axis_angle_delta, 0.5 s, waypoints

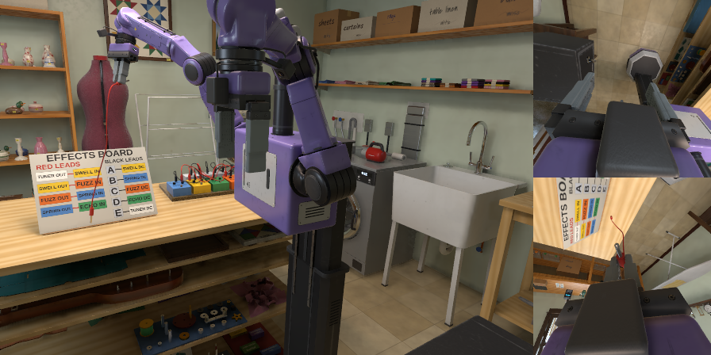R 414 -510 1404, 23 17 -96, -59 80 0, 13. L 384 394 1303, 0 0 -100, 0 -100 0, 94. Base. Camera 614 865 1413, -49 -83 -26, -86 50 3

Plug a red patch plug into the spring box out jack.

right position: 0.6 0.1 -0.1; rotation: 0.15 -0.36 -0.92 1.4; gripper: 0.0
left position: 0.0 0.0 0.0
base: 0.0 0.0 0.0
